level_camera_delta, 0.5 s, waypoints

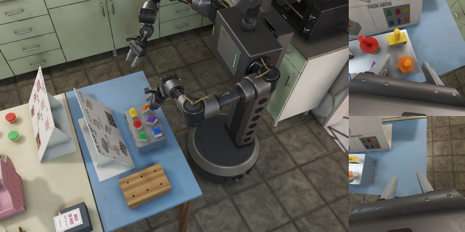R -227 1316 1308, -47 81 -35, -59 0 80, 52. L -126 1380 1038, -59 81 6, 11 0 99, 85. Camera 1501, 2 82 58, 100 -2 0

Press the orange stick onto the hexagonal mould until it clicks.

R500500500 L524439498500500500499
